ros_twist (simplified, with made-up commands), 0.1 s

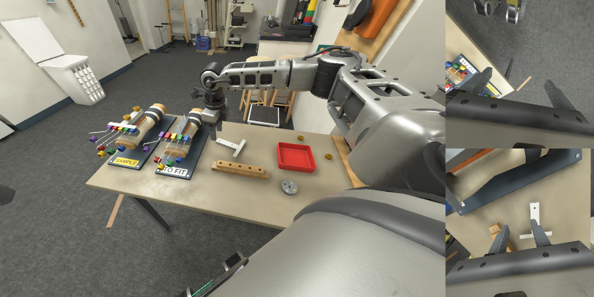R 492 -239 903, 1 -2 -100, 61 -79 3, 45. L 334 227 1095, 0 0 -100, 0 100 0, 110. Base. Head -31 47. Camera 108 -40 1280, 58 -35 -73, -51 -86 0

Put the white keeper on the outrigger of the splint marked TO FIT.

right_twist: {linear: {x: 0.015, y: -0.133, z: -0.117}, angular: {x: 0.08, y: 0.03, z: -0.23}}
right_gripper: {position: 0.045}
left_twist: {linear: {x: 0.000, y: 0.000, z: 0.000}, angular: {x: 0.00, y: 0.00, z: 0.00}}
left_gripper: {position: 0.110}
cmd_vel: {linear: {x: 0.000, y: 0.000}, angular: {z: 0.00}}
head: {pan: 0.00, tilt: 0.00}
